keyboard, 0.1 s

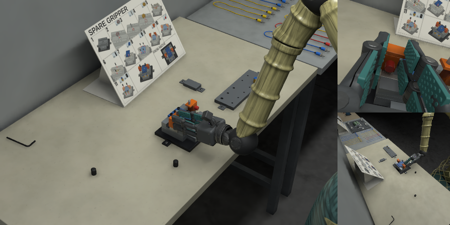R 42 1074 1289, -78 18 61, 61 0 79, 24. Base. Camera 1164, 0 63 78, 100 0 0

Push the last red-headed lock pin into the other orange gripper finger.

> d8 r1 s6
